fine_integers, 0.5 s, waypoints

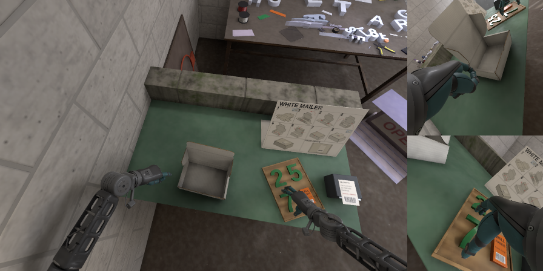R 228 -435 900, 0 0 -100, 98 17 0, 96, tips 15 -11 123, 24 105 124, 7 105 125, -10 40 66. L 373 196 1009, 0 6 -100, -49 87 5, 0, tips 33 -78 95, 28 -109 122, 5 -40 64, -10 -38 59. Base. Head -5 66. Camera 219 -5 1811, 41 -4 -91, -9 -100 0
22818,-43454,90020,20178,24077,-96,9600,1476,-1090,12317,2405,10505,12418,650,10531,12527,-974,3998,6606,37347,19616,100910,-7934,30201,917,0,3289,-7771,9470,2842,-10914,12182,529,-3975,6428,-987,-3783,5877,0,0,0,-884,11512

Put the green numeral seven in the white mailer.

22833,-43446,87529,20174,24073,-112,9600,1469,-1090,12315,2411,10509,12416,651,10513,12530,-972,3986,6600,37339,19583,100898,-7933,30203,905,0,3267,-7829,9420,2850,-10931,12176,526,-3976,6419,-997,-3782,5912,-4,-10,0,-886,11512
